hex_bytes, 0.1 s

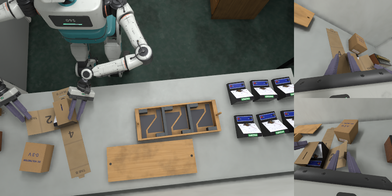R -649 1132 179, 45 60 -66, -89 34 -30, 32. L -390 1133 184, -36 48 -80, -76 -65 -4, 35. Base. Camera 1227, 0 97 25, 100 0 0

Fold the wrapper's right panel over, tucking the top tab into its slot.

8077ED7F5800800800C09800800800800800800BBA800800800
